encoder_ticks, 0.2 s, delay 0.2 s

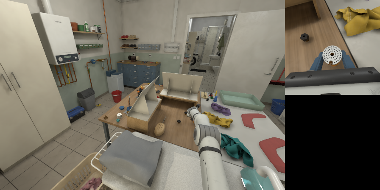R joints 0 70 42 -33 30 -134, 952 -63 65, 65 -27 -71, -39 -92 0, 48. Torso joints 457. Base. Camera 13 175 720, 86 25 -44, 28 -96 0
2050,2846,2524,1670,2387,525,48,457,0,0,2048

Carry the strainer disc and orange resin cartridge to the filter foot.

2033,2662,2766,1497,2439,807,37,457,0,0,2048
